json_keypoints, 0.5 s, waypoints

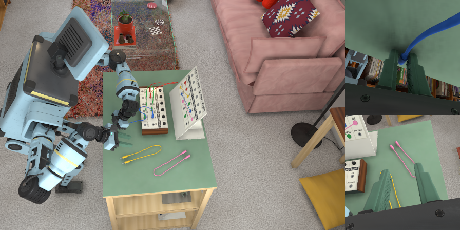R 458 -377 1068, 81 7 -58, 9 -100 1, 34. L 364 -119 766, -53 -21 -82, 37 -93 0, 14. Base. Camera 464 -1159 2350, 13 58 -81, 99 -11 8
{"right": {"points": [361.1, -385.2, 1137.6, 455.8, -349.9, 1067.6, 460.8, -403.3, 1068.0]}, "left": {"points": [427.4, -93.2, 864.1, 370.0, -134.5, 765.6, 357.4, -102.7, 765.6]}, "base": [0.0, 0.0, 0.000]}

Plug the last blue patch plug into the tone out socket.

{"right": {"points": [361.6, -385.3, 1137.4, 456.3, -350.0, 1067.4, 461.3, -403.4, 1067.8]}, "left": {"points": [426.3, -94.3, 880.1, 366.7, -129.0, 781.4, 359.3, -110.4, 781.4]}, "base": [0.0, -0.1, 0.000]}
